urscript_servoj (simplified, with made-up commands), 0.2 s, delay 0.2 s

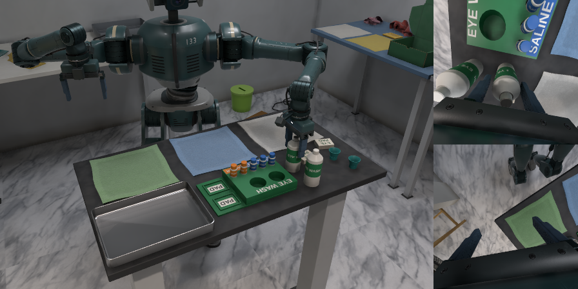R joints 103 79 -72 132 -67 110 -122, 289 -301 1025, 0 1 -100, 0 100 1, 110. L joints 93 66 -95 94 -89 88 -41, 464 384 884, -1 1 -100, -94 -35 1, 62. Torso joints 325. Base. Camera 1494 45 1575, -84 6 -54, 8 100 -1
right: servoj([1.7894, 1.3745, -1.2611, 2.3042, -1.1614, 1.9164, -2.1304])
right: rq_move(0)
left: servoj([1.6154, 1.1584, -1.6547, 1.6477, -1.5598, 1.5404, -0.7230])
left: rq_move(111)
set_torso([0.325])
set_base([0.000, 0.000, 0.0000])

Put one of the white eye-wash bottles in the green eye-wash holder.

left: rq_move(139)
set_base([0.000, 0.000, 0.0004])
